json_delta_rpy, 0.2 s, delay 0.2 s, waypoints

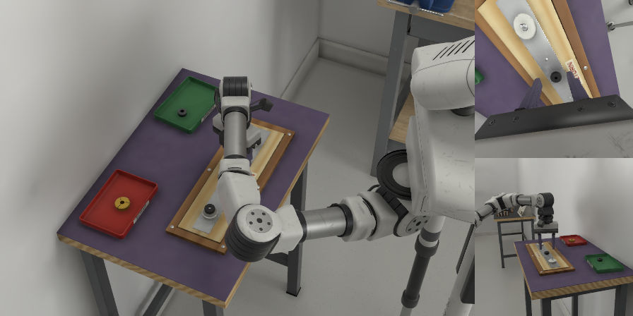R 606 -201 60, 1 0 -100, -78 62 -1, 50. Base. Camera 491 1043 1496, 6 -65 -75, -100 -6 -3

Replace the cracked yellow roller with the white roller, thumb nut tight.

{"arm": {"position": {"x": 2.9, "y": 6.8, "z": -9.5}, "rotation": {"roll": -0.2, "pitch": -0.1, "yaw": 0.0}, "grip": 0.40}, "base": {"forward": 0.2, "left": -0.3, "turn_left": 0.0}}
